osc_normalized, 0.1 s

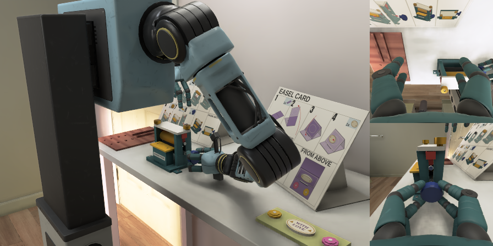R 322 80 52, 0 99 -15, 100 0 0, 22, tips 19 -18 130, 19 20 130, -19 20 130, -19 -19 130. L 413 310 186, 0 0 -100, 0 -100 0, 105, tips 19 61 131, 19 -60 131, -19 -61 131, -19 61 131. Base. Camera -345 -792 479, 56 78 -27, 80 -59 -3

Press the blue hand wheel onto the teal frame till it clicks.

[0.005, 0.013, -0.001, 0.000, 0.000, 0.000, 0.88, 0.000, 0.000, 0.000, 0.000, 0.000, 0.000, 0.000, 0.000, 0.000, 0.000, 0.000, 0.000, 0.000, 0.000, 0.000, 0.000, 0.000, 0.000, -0.88, 0.000, 0.000, 0.000, 0.000, 0.000, 0.000, 0.000, 0.000, 0.000, 0.000, 0.000, 0.000, 0.000, 0.000, 0.000]
